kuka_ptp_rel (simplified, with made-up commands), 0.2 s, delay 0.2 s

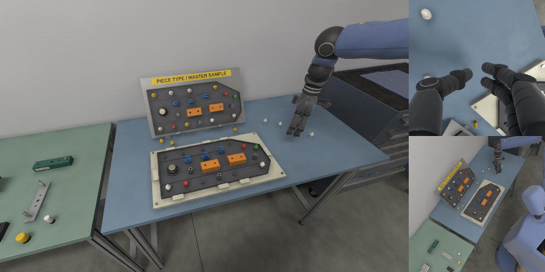R joints 121 53 -128 104 -74 19 -17, 722 -419 76, -7 6 -100, -89 44 9, 15, tips 0 -19 177, 15 18 178, -15 18 178. Torso joints 641. Head -2 43. Camera 139 -10 595, 73 -2 -68, -3 -100 0

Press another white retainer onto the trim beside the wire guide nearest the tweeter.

PTP_REL {A1 -0.03, A2 0.97, A3 -1.02, A4 -4.58, A5 -0.62, A6 0.33, A7 -0.97}
